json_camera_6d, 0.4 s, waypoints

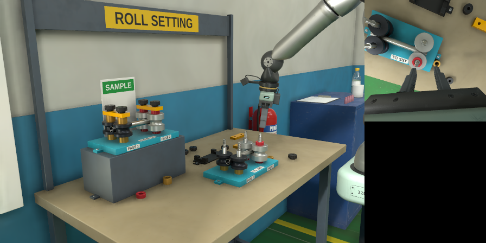R 298 5 1195, -7 96 28, 29 -25 92, 38. Base. Camera 1272, -3 -98 -20
{"arm": {"position": [0.298, 0.005, 1.195], "rotation": [-0.955, -0.145, 0.258, 0.288, -0.252, 0.924], "gripper": 0.038}, "base": [0.000, 0.000, 0.000]}

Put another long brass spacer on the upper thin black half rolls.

{"arm": {"position": [0.325, 0.017, 1.228], "rotation": [-0.982, 0.023, -0.188, -0.188, -0.246, 0.951], "gripper": 0.038}, "base": [0.000, 0.000, 0.000]}
